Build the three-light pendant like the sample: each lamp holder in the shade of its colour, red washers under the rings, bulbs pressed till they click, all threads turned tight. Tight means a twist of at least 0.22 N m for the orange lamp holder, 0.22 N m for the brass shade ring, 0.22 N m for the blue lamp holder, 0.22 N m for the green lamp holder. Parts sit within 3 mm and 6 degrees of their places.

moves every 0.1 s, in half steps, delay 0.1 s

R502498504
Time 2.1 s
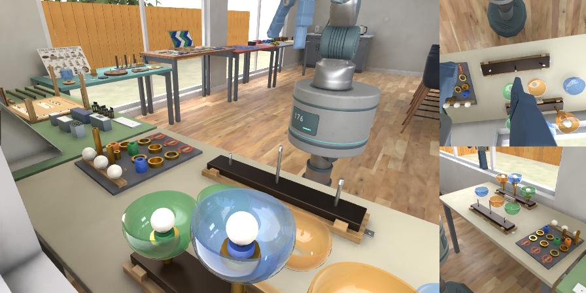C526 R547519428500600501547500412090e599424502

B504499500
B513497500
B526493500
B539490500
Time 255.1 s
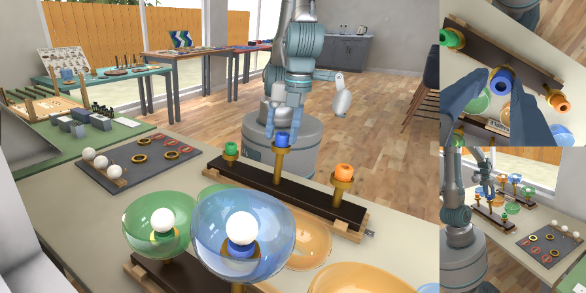C526 R547578415500600499594500467046e557457491

R502498521501394501500
R496498521500396500500
R493498521503396500500
R490496519501394501500
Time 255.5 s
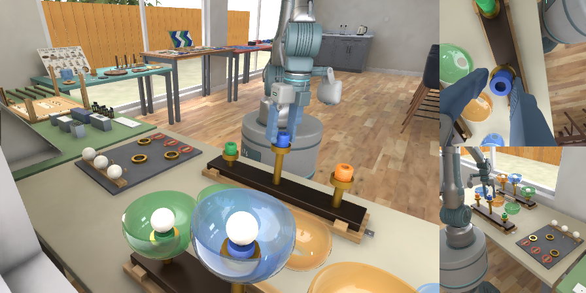C526 R546578419500600499589500545046e557456495

R488498516501394501500
R485498513501396501500
R483498509501396501500
R483498506500394500500
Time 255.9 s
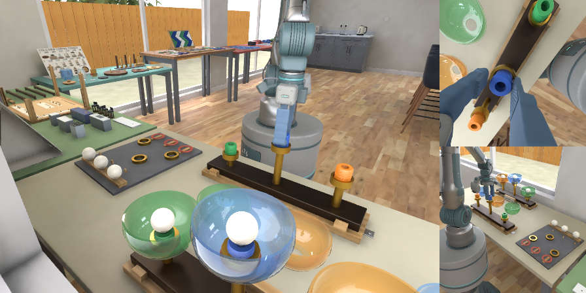C526 R543578422500600500530500595046e557456496

R483498503500394500500
R484498499500406503500
R489498495500424503500
R493496496499450501500
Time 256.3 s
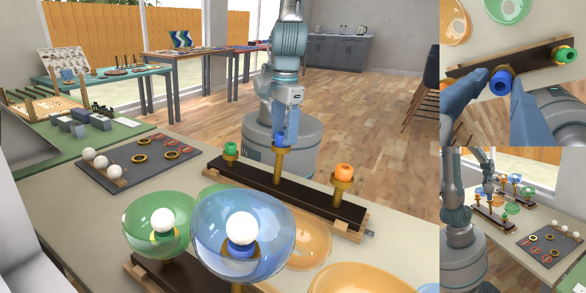C526 R540578422500600500458500591046e556456496

R497496500
R500496503500496500500
hold
R501498501
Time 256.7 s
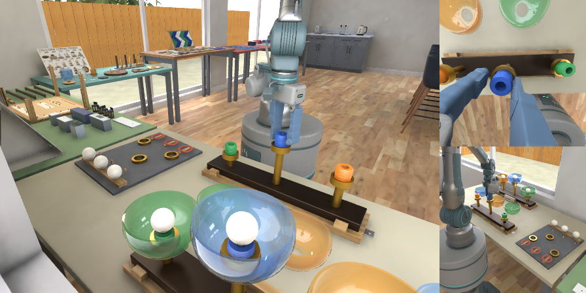C526 R539578421500600500444500583046e556456495

hold
hold
R501498501
R501500501
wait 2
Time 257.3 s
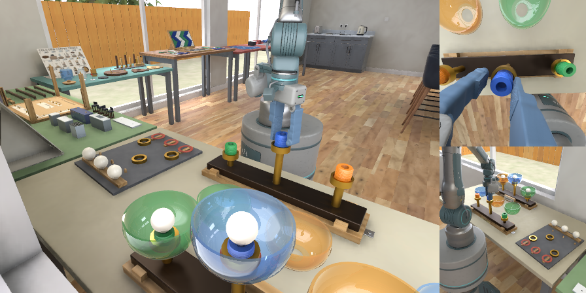C526 R539578421500600500445500583046e556456495

hold
R502496504500500500481
hold
hold
hold
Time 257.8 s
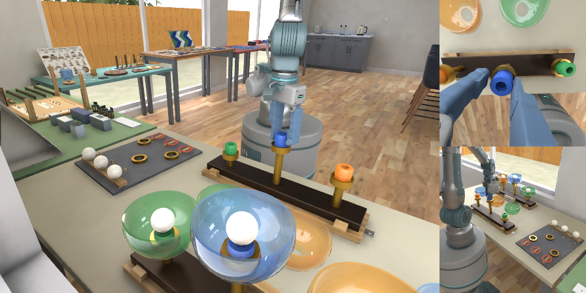C526 R539578421500600500445500583039e556456495

R500498503
hold
R502498504499514501500
R506498506499538501500
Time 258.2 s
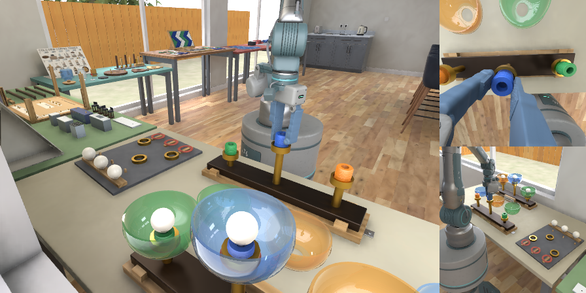C526 R539578421500600500445500584036e556456495

R510498507500564500500
R513498507499586499500
R516498504499600499500
R517498502499604499500
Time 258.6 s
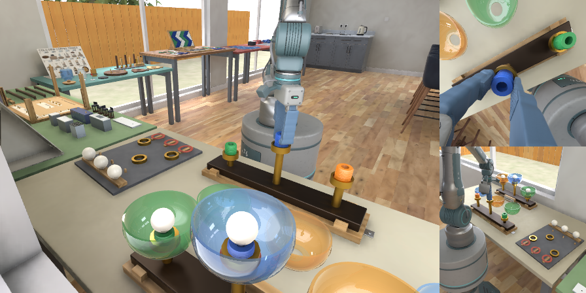C526 R542578422499600500496500600036e556456496

R516498498499606499500
R515498495499606499500
R514498491497606500500
R513498490497606500500
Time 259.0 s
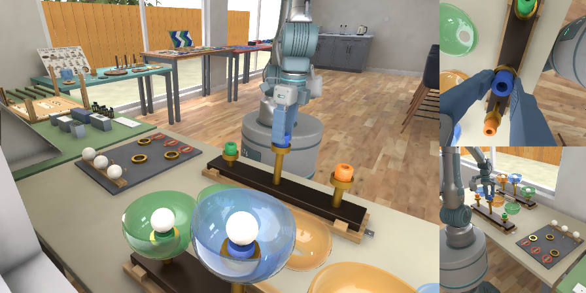C526 R545578420499600501569500572036e557456495

R508498489497604500500
R504498487497604500500
R503498486497606500500
R500498486497606500500
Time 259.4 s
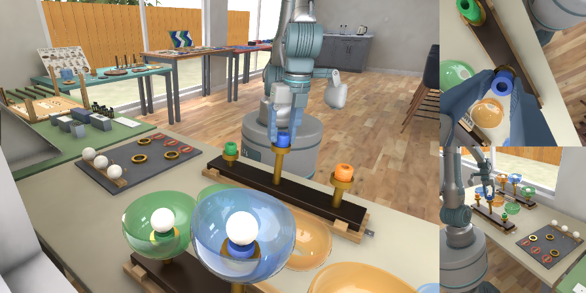C526 R546578417500600501600500501036e557456492

R495498487497606500500
R493498487496606502500
R490498490496606502500
R487498493497604500500
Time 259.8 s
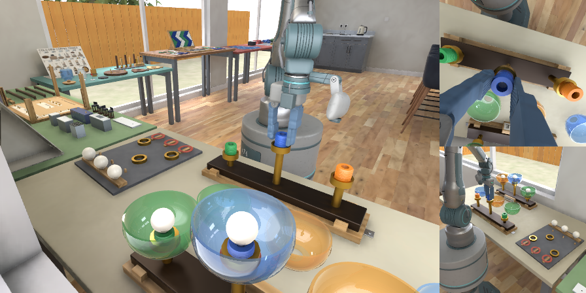C526 R545578414500600501570501429036e556457490

R486498495497604500500
R484498499497606500500
R484498502497606500500
R485498505497604500500
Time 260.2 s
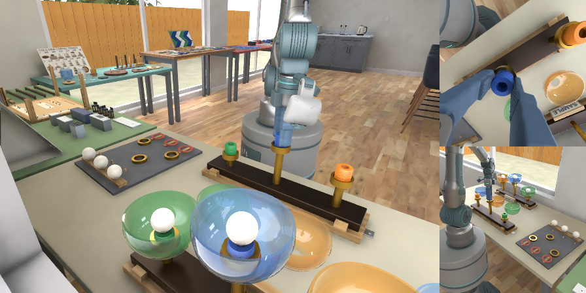C526 R542578412500600501498501400036e555457488

R485498507497604500500
R486498512499606501500
R489498514499606501500
R490498516499604501500
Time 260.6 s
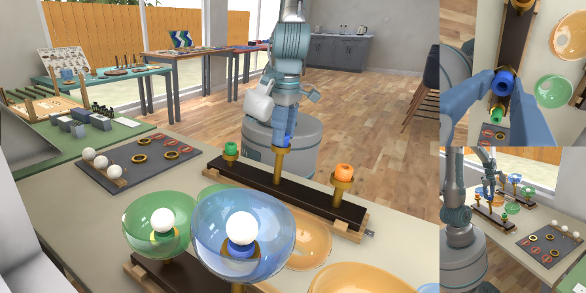C526 R539578414500600501427501432036e554457489

R493498516499594501500
R497498514499576501500
R499498510499548501500
R500498506499520501500
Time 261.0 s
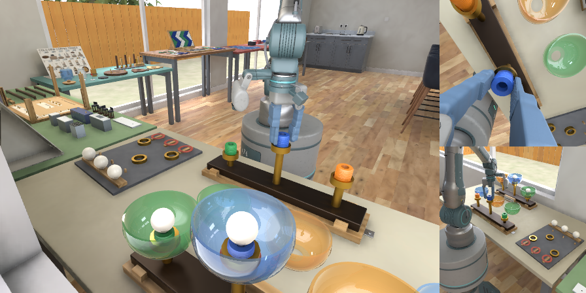C526 R537578416500600500401500489036e554457491

R500498503499506501500
hold
hold
R500498503499498501510
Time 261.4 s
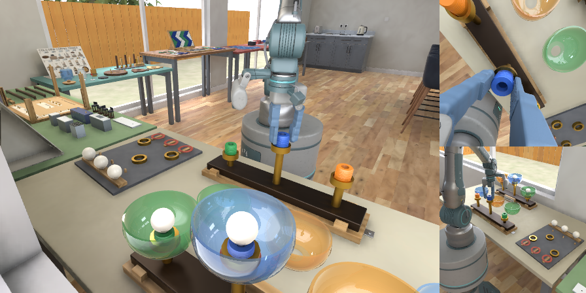C526 R537578417500600500400500494036e554457491

hold
R500498503499500501500
hold
hold
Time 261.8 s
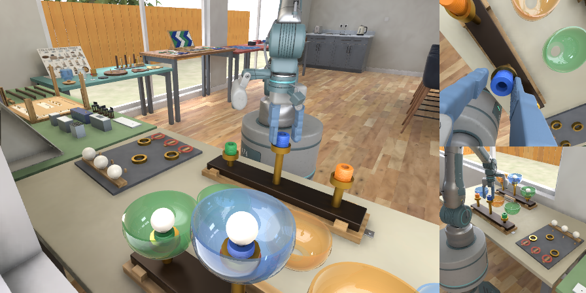C526 R537578417500600500400500494046e554457491

hold
R500496503
R497496503
R497498500500488500500
R500498494500464500500
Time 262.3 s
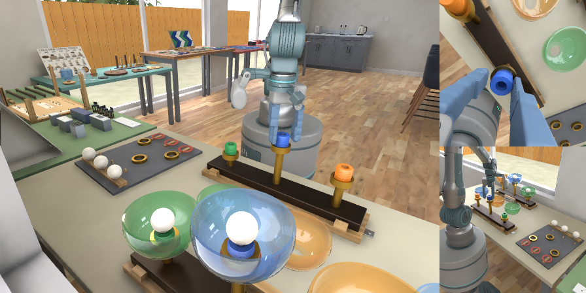C526 R537578417500600500400500493046e555457491

R503498489500434500500
R507498487499408501500
R510498487499396501500
R514496488500392500500
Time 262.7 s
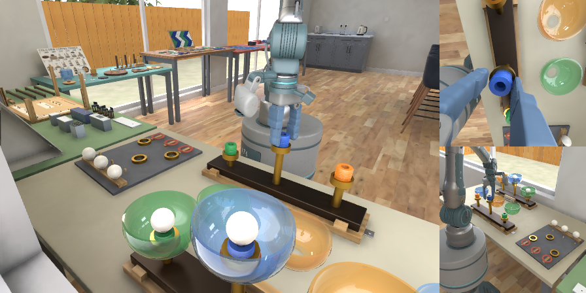C526 R538579414500600500419500441046e554457489

R517496491500390500500
R521498495500390500500
R520498500499390501500
R520498502499392501500
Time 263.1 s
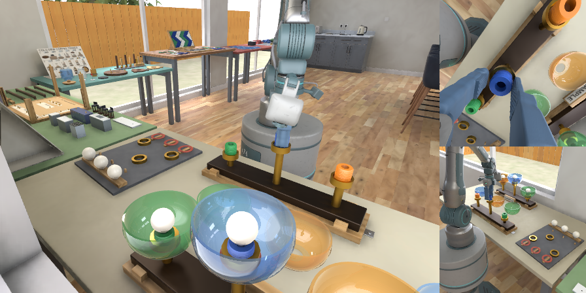C526 R541578412500600500489500401046e555458488

R520498508500392500500
R519498512501390501500
R517496514500390500500
R514496517500392500500
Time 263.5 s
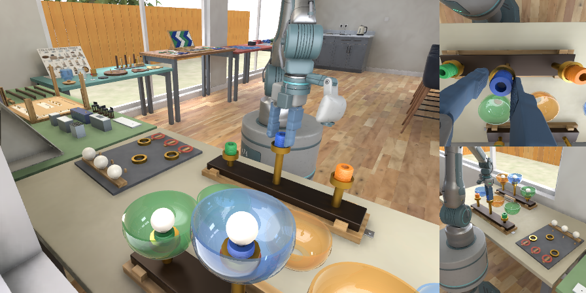C526 R545579413499600500566500425046e556457489

R509498520500392500500
R506498523501390501500
R503498523501390501500
R499498521501392501500
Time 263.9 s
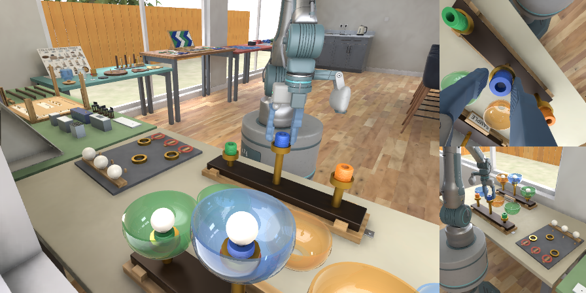C526 R547578417499600499600501498046e557456492

R493498521501392501500
R490498519501390501500
R489498514501402501500
R489498509501422501500
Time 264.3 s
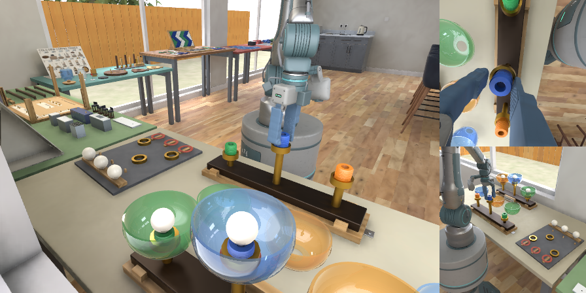C526 R545578421499600499570501571046e557456495

R492496506500450500500
R496496504500478500500
R500498503
hold
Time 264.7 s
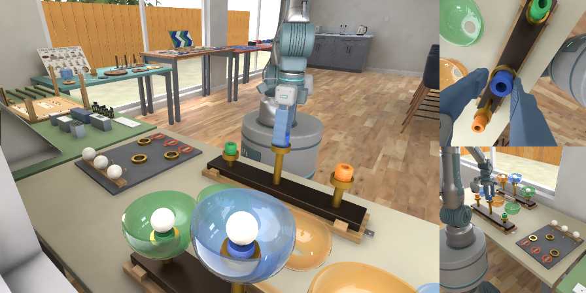C526 R544578421500600500544501590046e557456496

hold
R500498503500500500481
hold
hold
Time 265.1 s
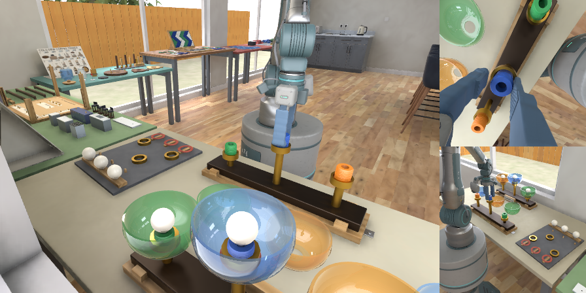C526 R544578421500600500544500590045e557456496

hold
hold
hold
R503496503500514500500
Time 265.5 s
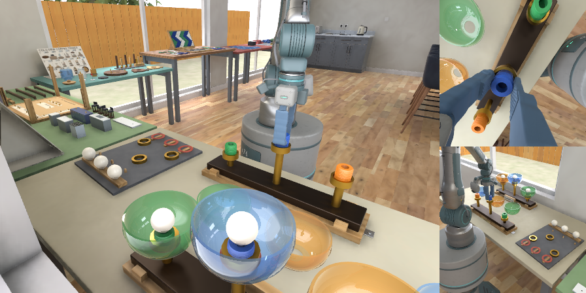C526 R544578421500600500545500590036e557456496

R506496500500536500500
R508496497500562500500
R510496493499584499500
R510496490499596499500
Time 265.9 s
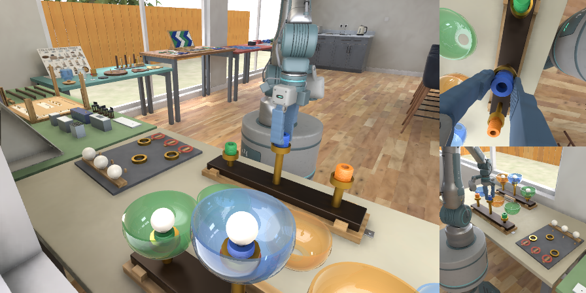C526 R545579420500600500572500569036e557456495

R508496489499602499500
R505496486499602499500
R503496486499602499500
R500498486497602500500
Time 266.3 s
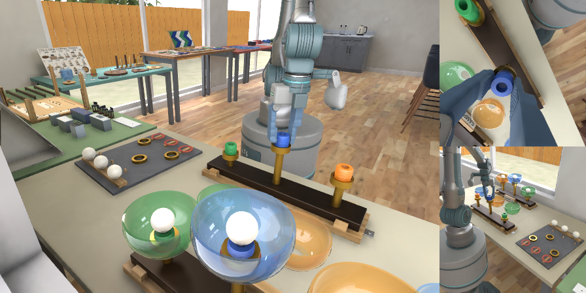C526 R546579417500600501600500500036e557456493

R495496487497602500500
R493496487497602500500
R490496490497602500500
R489496492497602500500
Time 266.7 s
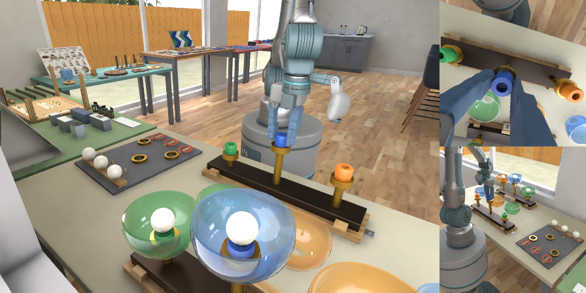C526 R545579414500600501571501430036e556457489

R486496495497602500500
R483496498497602500500
R483496500497602500500
R486496503497590500500
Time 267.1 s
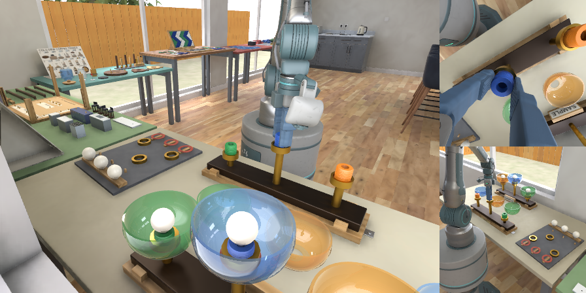C526 R542579412500600501501501400036e555458488

R487496505496572502500
R492496506497552503500
R494496506497534503500
R496496504497522503500
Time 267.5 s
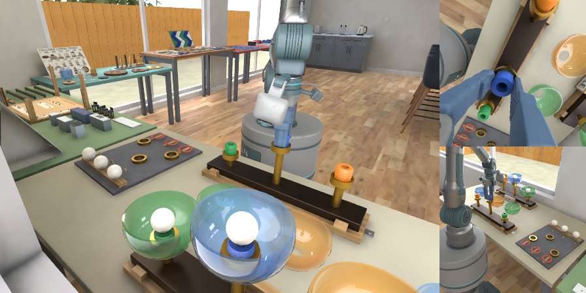C526 R540579413500600501453501412036e555458488

R496496504497518503500
R496496504499518501500
R497496503499516501500
R497496503497514503500
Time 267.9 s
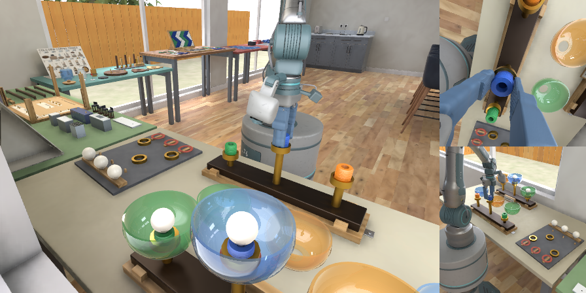C526 R539579413500600501441501420036e554458488

R497496503497514503500
R499496504499512501500
R499496504499510501500
R499496504499510501500
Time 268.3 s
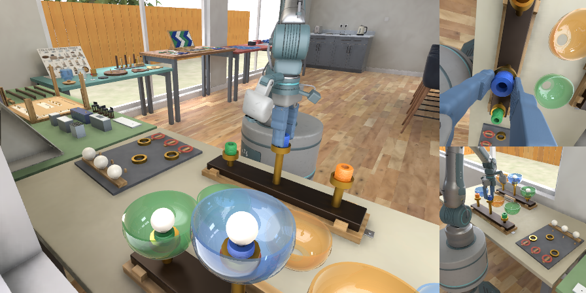C526 R539579414500600501433501426036e554458488

R499496504499510501500
R499496504499508501500
R499496504499508501500
R499496504499510501500
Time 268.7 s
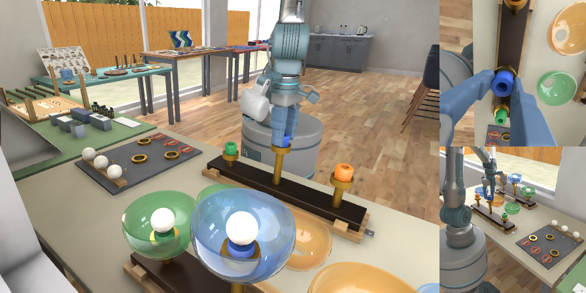C526 R539579414501600501427501431036e554457488

R499496504499510501500
R499496504499510501500
R499496504499510501500
R499496504499510501500
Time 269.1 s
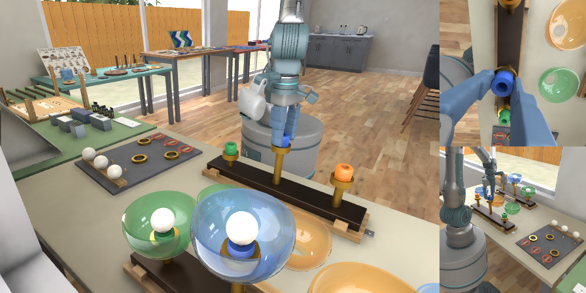C526 R538579414501600501422501437036e554457489

R500498503500500500500
hold
hold
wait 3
R500498503500502500500
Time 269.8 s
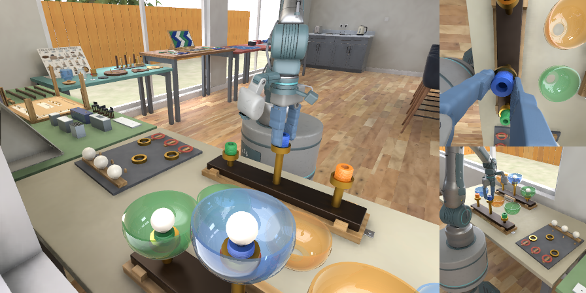C526 R538579414501600501421501438036e554457489

R500498503500504500500
R500498503500506500500
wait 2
R500498503500502500511
hold
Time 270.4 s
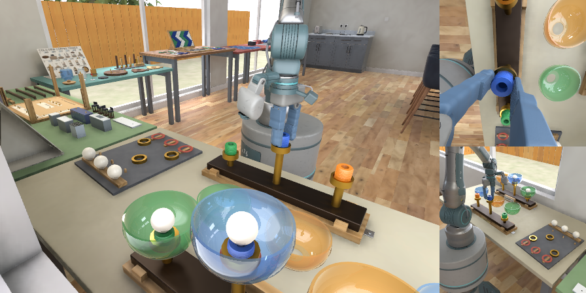C526 R538579414501600501420501440036e554457489

hold
hold
R502494504
R500478503
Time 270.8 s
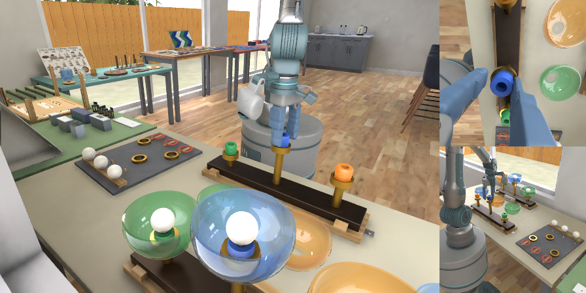C526 R538579414501600501420501440047e554457489

R497458500
R496442499
R491438495
R471460481
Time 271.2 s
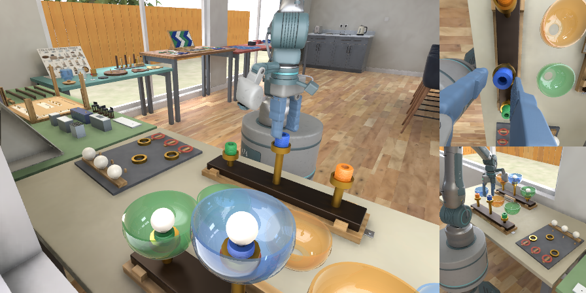C526 R538571414501600500420501440047e555456492

R453492466
R438524452
R435544449499500501500
R440564456
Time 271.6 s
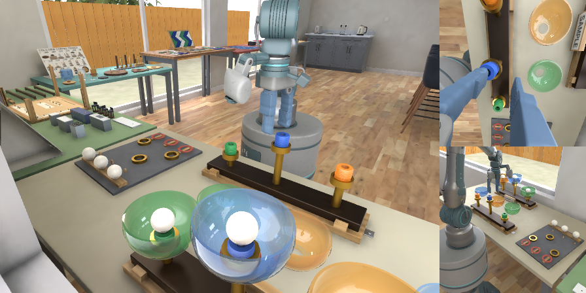C526 R528569406501600501420501440047e551458486

R453578466
R467588477
R481590488
R491578495
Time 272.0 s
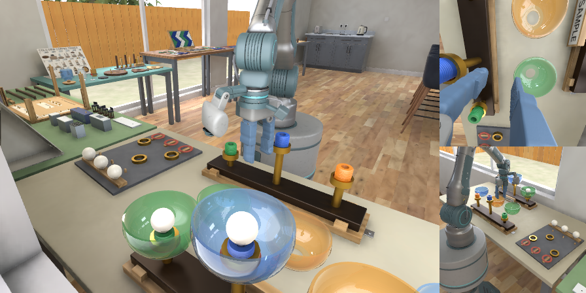C526 R518585398501600501420501440047e544465470

R497558500
R500536503
R502520504499500501500
R501508501
